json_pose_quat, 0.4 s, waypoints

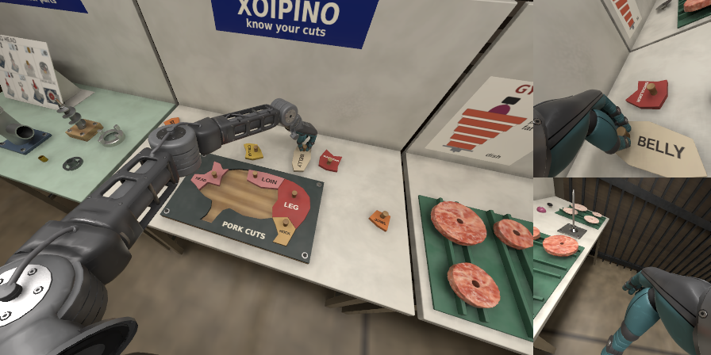R 360 -388 247, 15 13 -98, 21 -97 -9, 96, tips 15 -12 123, 21 106 124, 4 106 125, -13 107 122. L 740 334 41, 0 0 -100, -92 39 0, 7, tips 14 -35 125, 25 -56 126, 6 -58 125, -10 -41 58. Base. Head 43 55. Camera 213 50 644, 42 40 -82, 69 -73 0
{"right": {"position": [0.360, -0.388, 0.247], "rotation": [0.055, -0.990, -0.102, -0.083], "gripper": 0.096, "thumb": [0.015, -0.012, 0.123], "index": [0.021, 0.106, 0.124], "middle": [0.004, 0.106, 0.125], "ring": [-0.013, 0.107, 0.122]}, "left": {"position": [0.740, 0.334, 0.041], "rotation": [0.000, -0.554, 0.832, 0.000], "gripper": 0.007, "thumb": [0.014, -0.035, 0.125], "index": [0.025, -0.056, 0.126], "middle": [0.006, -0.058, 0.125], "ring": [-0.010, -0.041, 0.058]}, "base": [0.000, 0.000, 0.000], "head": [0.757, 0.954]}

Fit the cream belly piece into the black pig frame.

{"left": {"position": [0.740, 0.335, 0.064], "gripper": 0.000, "thumb": [0.017, -0.049, 0.120], "index": [0.023, -0.049, 0.123], "middle": [0.006, -0.053, 0.123], "ring": [-0.010, -0.042, 0.057]}}
